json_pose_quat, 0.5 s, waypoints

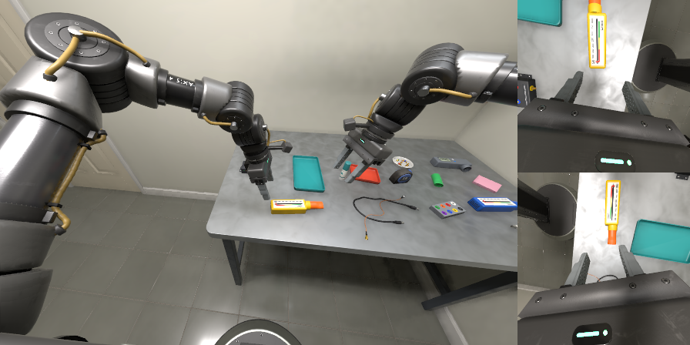R 538 -219 213, -8 32 -94, 94 33 4, 54. L 521 5 146, -2 -27 -96, -99 12 -1, 72. Base. Camera 134 6 563, 74 6 -68, 8 -100 0
{"right": {"position": [0.538, -0.219, 0.213], "rotation": [0.127, -0.567, -0.806, -0.112], "gripper": 0.054}, "left": {"position": [0.521, 0.005, 0.146], "rotation": [0.098, 0.658, -0.741, 0.096], "gripper": 0.072}, "base": [0.000, 0.000, 0.000]}

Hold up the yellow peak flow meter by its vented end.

{"right": {"position": [0.574, -0.236, 0.195], "rotation": [0.148, -0.663, -0.722, -0.132]}, "left": {"position": [0.542, -0.009, 0.093], "rotation": [0.106, 0.726, -0.670, 0.114]}}
